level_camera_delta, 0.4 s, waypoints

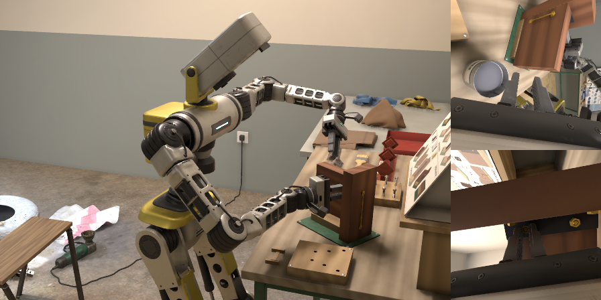R 376 699 1594, 94 -2 34, 4 100 -6, 12. L 377 660 1848, -17 64 -75, -57 -68 -45, 24. Base. Camera 1667, 0 33 94, 100 0 0

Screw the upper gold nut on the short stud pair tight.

R501501500501500500495 L501501500 B500500500
